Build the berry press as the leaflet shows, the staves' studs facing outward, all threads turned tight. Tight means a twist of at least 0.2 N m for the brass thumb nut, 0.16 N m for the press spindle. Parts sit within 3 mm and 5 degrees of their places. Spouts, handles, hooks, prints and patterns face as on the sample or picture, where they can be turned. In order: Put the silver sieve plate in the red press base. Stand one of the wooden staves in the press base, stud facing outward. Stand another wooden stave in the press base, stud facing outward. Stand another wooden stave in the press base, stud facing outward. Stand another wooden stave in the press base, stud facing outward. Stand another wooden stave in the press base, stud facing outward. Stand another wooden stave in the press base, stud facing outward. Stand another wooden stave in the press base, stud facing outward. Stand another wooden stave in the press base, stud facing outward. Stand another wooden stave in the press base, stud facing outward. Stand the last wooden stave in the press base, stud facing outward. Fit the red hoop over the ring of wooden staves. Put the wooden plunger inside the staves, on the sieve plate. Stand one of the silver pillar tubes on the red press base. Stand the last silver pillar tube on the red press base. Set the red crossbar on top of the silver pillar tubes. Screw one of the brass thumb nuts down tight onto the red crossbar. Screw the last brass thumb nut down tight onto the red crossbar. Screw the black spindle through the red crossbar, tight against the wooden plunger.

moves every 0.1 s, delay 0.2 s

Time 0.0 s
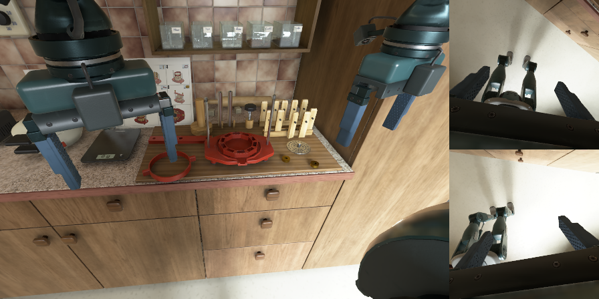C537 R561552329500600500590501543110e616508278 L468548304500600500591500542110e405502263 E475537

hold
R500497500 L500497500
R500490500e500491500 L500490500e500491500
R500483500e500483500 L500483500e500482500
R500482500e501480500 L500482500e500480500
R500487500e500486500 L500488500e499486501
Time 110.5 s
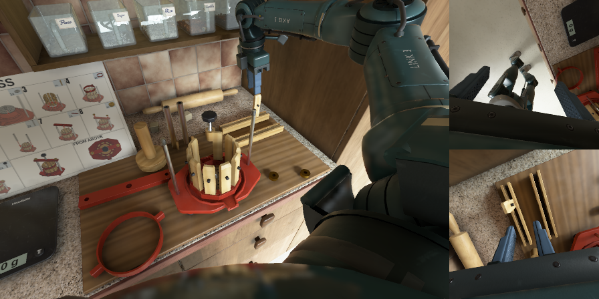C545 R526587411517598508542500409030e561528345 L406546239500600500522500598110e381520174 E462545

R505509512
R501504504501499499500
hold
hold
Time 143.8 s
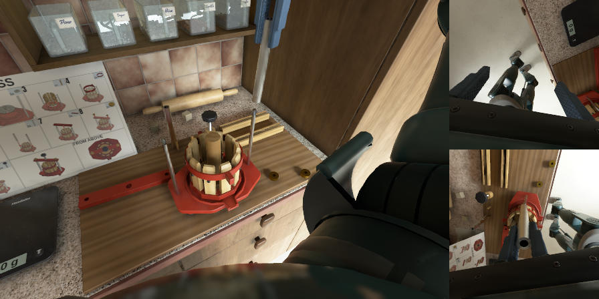C545 R518534351498600506576505435018e584514331 L406546239500600500522500598110e381520174 E462545

R500511500
R500513499
R500512499
R500510500
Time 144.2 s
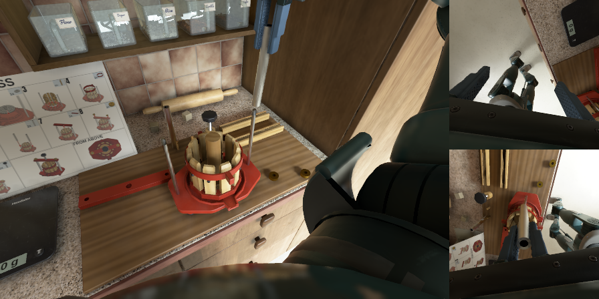C545 R518537350498600506576505435018e585516331 L406545239500600500522500598110e381520174 E462545

R500508500
hold
hold
hold
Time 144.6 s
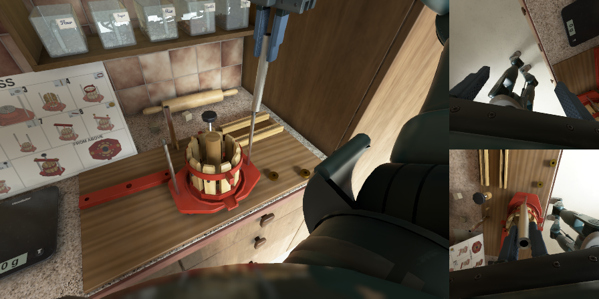C545 R518539350498600507576506435018e586518331 L406546239500600500522500598110e381520175 E462545

R499501502
R499497502
R499498501
R499502500
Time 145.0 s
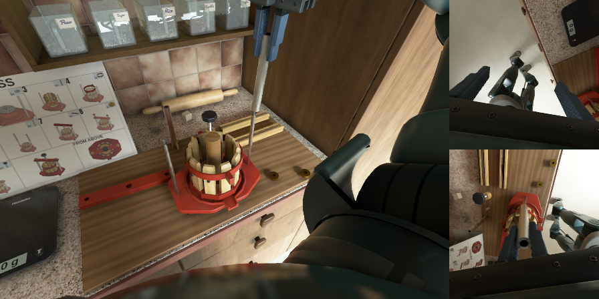C545 R518539351498600506576505435018e585517331 L406546239500600500522500598110e381520174 E462545

R499505500
R500506501
hold
hold
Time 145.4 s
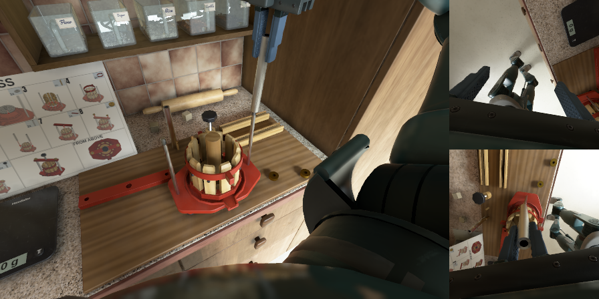C545 R517540351498600506576505435018e585518331 L406545239500600500522500598110e381520174 E462545

R500500500
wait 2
R501501499
R501504498
R501507498
R501511499500501499500
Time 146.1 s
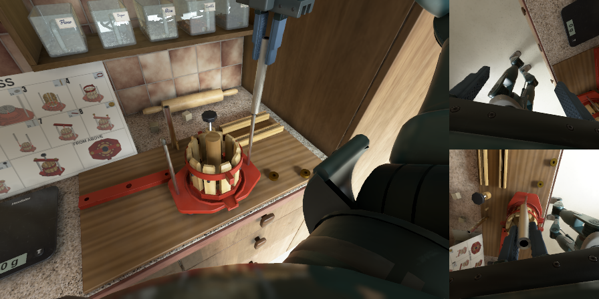C545 R518541350498600506576506435018e586519331 L406546239500600500522500598110e381520174 E462545

R500516501498500498500
R499520503496500498500
R498524504495500497500
R499530504496500498500
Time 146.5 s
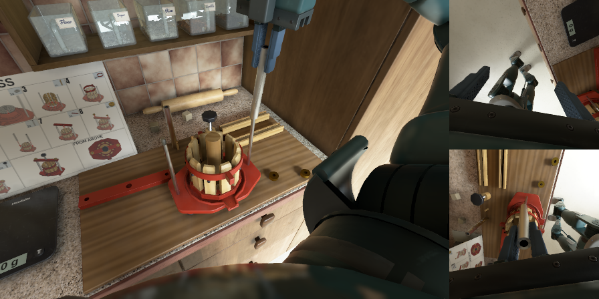C545 R517546351498600506576505435018e586521331 L406546239500600500522500598110e381520174 E462545

R499534502e504509500
R500537501e506509498
R500538500
R500539500
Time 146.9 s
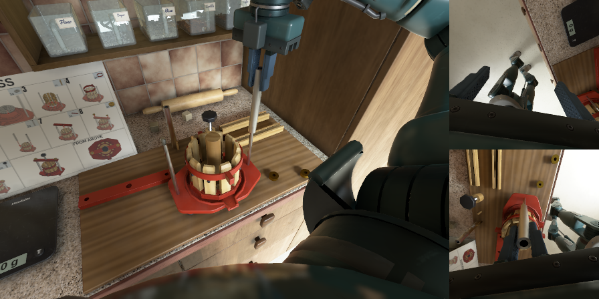C545 R517559352500600501576501435018e588525331 L406546239500600500522500598110e381520174 E462545

R500538500
R500534500
R501530500
R501526500
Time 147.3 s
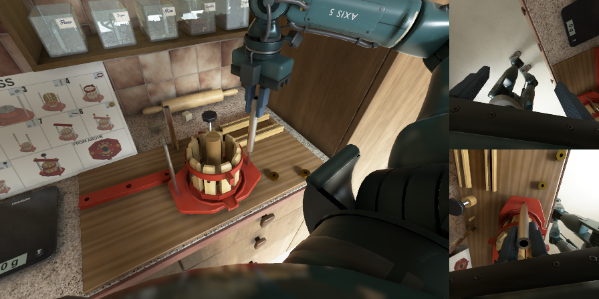C545 R517575352501600501576500435018e589529331 L406546239500600500522500598110e381520174 E462545

R501521500
R501516500
R501509500
hold
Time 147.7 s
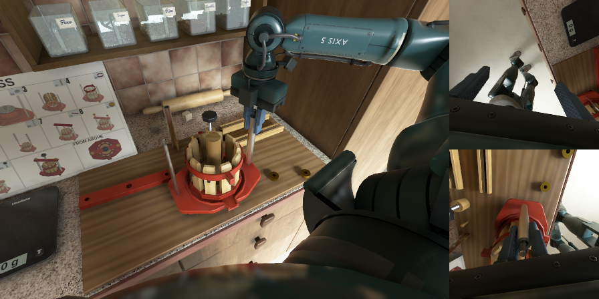C545 R517585352501600501576500435018e590532331 L406546239500600500522500598110e381520174 E462545

hold
R501501500500500500518
hold
R500500500
